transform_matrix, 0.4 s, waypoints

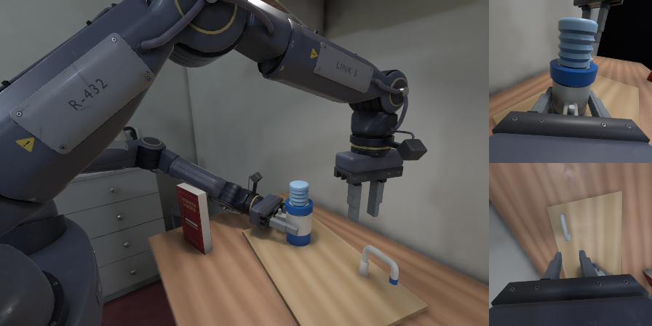R 616 -331 157, 0 0 -100, -91 42 0, 34. L 616 -173 59, 30 -94 -14, -95 -30 0, 64. Base. Camera 195 -509 387, 58 76 -29, 79 -61 -5
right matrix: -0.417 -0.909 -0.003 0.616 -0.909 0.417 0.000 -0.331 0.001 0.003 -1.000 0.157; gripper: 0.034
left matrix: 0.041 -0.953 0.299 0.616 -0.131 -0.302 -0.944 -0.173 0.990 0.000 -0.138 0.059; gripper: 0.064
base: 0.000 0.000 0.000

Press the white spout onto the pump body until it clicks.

right matrix: -0.323 -0.946 -0.004 0.617 -0.946 0.323 -0.004 -0.347 0.005 0.002 -1.000 0.117
left matrix: 0.043 -0.953 0.301 0.615 -0.149 -0.304 -0.941 -0.173 0.988 -0.004 -0.155 0.040; gripper: 0.054
